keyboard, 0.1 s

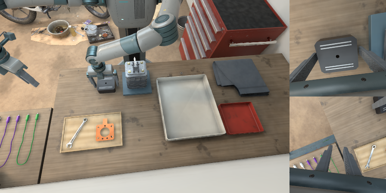R -514 586 355, 0 100 0, 91 0 -41, 33. L -224 786 466, 0 100 -1, 100 0 9, 128. Base. Camera 813, 2 90 44, 100 -2 0

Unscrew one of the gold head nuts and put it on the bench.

L> r3
